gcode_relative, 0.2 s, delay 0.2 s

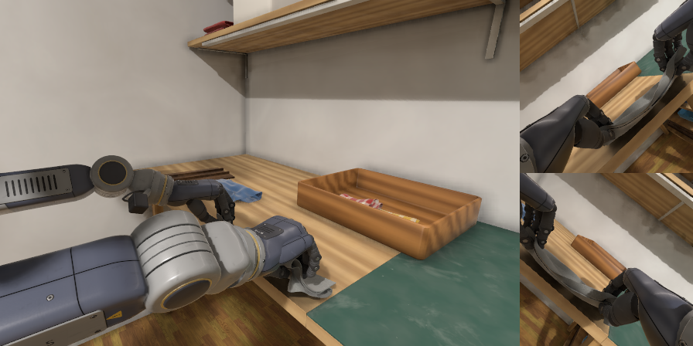R 459 -106 808, 50 12 -86, 84 20 51, 0, tips 16 40 123, 22 55 125, 4 55 125, -13 50 122, -28 52 109. L 455 85 808, 49 -12 -86, -84 21 -51, 0, tips 16 -38 126, 22 -53 126, 4 -51 127, -13 -47 122, -28 -49 109. Base. Camera 198 -392 1070, 56 78 -27, 81 -58 1

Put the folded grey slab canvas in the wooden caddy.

T1 G91 G1 X4.4 Y0.0 Z6.7 A-0.3 B1.1 C0.0 S0.0
T2 G91 G1 X3.9 Y0.2 Z6.9 A0.2 B0.9 C-0.1 S0.3
